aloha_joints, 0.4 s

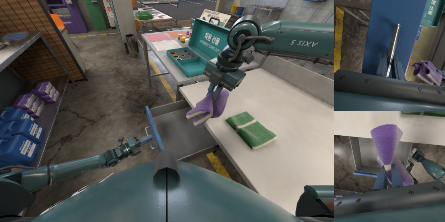R joints 109 46 -101 108 -79 83 -67, 448 -171 1024, 8 6 -100, -78 -62 -10, 12. L joints 26 46 -79 87 -140 -26 -90, 429 95 733, 58 -79 -17, 6 -17 98, 12. Torso joints 386. Base. Head 0 48. Camera 108 0 1312, 67 0 -74, 0 -100 0
[0.445, 0.800, -1.372, 1.517, -2.446, -0.449, -1.579, 0.11, 1.907, 0.794, -1.765, 1.885, -1.374, 1.456, -1.178, 0.10, 0.386, 0.000, 0.000, 0.000, 0.000, 0.837]

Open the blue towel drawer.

[0.442, 0.799, -1.369, 1.517, -2.446, -0.450, -1.583, 0.00, 1.855, 0.665, -1.759, 1.811, -1.455, 1.357, -1.036, 0.05, 0.386, 0.000, 0.000, 0.000, -0.003, 0.836]
